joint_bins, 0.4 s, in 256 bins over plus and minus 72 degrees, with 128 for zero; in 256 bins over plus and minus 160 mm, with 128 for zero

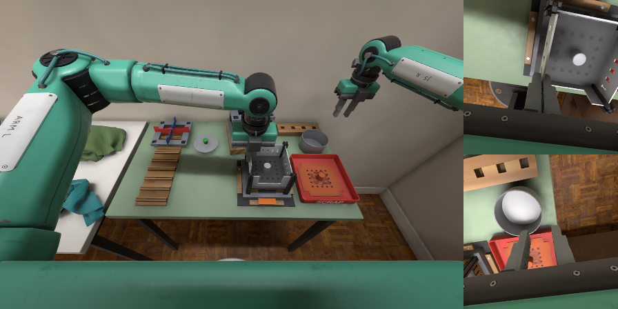R joints 98 55 -95 83 -86 92 -152, 657 -415 185, 1 0 -100, -1 -100 0, 30. L joints 98 12 -93 107 97 -86 94, 454 -59 172, 0 0 -100, -2 -100 0, 1. Torso joints 569. Base. Head 0 50. Camera 132 -2 575, 64 0 -77, 0 -100 0

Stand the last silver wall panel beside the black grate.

128 128 128 128 128 128 128 69 124 128 122 128 122 133 129 0 128 128 128 128 128 128
